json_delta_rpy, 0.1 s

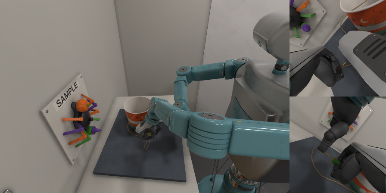R 549 -22 89, 35 16 -92, 94 -6 35, 1, tips 18 33 106, 18 59 108, 6 39 98. L 546 41 104, -23 8 -97, -97 -1 23, 0, tips 18 -38 106, 20 -51 108, 6 -45 64. Base. Camera 462 533 686, 14 -83 -54, -99 -12 -7

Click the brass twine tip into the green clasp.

{"right": {"grip": 0.00}, "left": {"position": {"x": -0.3, "y": -3.5, "z": -0.6}}}
